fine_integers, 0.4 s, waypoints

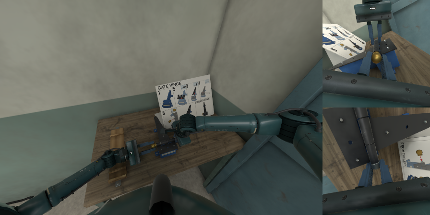R 459 -82 71, 33 8 -94, 89 31 34, 18. L 416 46 68, 33 -95 0, -74 -26 -62, 22. Base. Camera 115 -1 573, 77 0 -64, 0 -100 0
45904,-8152,7122,16801,23532,3894,1792,41591,4639,6773,11463,-16135,18961,2248,0,0,0

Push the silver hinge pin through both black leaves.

45795,-7642,7125,16803,23696,4033,36,41457,4635,6766,13143,-13293,16746,3748,20,14,-1
